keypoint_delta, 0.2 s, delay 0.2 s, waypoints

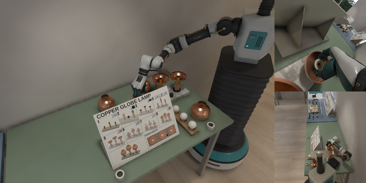R -11 744 856, 1 100 0, -55 0 -84, 35, tips 15 21 124, 24 71 126, 6 71 125, -9 40 60, -21 40 55. Base. Camera 857, -3 64 77, 100 5 0

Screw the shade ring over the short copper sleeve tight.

R501501500502500478495499524t503522494i498486496m500488496r500500497l500501498 B500500499
